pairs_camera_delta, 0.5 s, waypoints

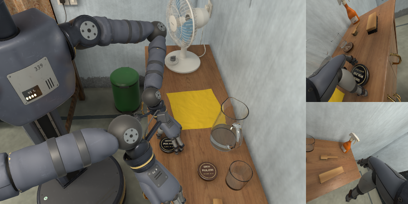R 29 239 590, 0 68 74, 74 50 -45, 96, tips 15 -12 123, 21 106 124, 4 106 125, -13 107 122, -28 104 102. L 63 173 974, 1 68 73, -74 -49 47, 89, tips 15 5 125, 24 -99 125, 7 -99 125, -10 -40 66, -22 -39 60. Camera 859, 0 -68 -74

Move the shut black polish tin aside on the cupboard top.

R: position x=+0 y=+0 z=+0 | L: position x=+0 y=+3 z=+3 grip=-9 thumb thumb_x=+0 thumb_y=-4 thumb_z=+0 index index_x=+0 index_y=+6 index_z=+0 middle middle_x=+0 middle_y=+5 middle_z=+0 ring ring_x=+0 ring_y=+0 ring_z=+0 little little_x=+0 little_y=+0 little_z=+0
